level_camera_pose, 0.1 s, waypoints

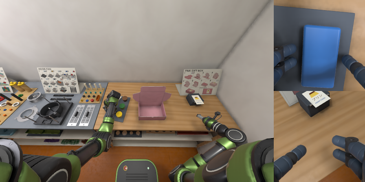R 507 646 312, 32 67 67, 88 5 -47, 40, tips 0 -29 145, 12 28 147, -12 28 146. L -262 811 453, -4 98 -19, -98 0 20, 71, tips 0 44 146, 12 -44 147, -12 -43 146. Base. Head 0 48. Camera 838, 0 74 67, 100 0 0
R627661328532567567588505453040t500500500i500500500m500500500 L434703363496598481402500520071t500500500i500500500m500500500 B500500500 E500500

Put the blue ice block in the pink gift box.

L434703363497598482402501519067t500496500i500504500m500504500 E501500
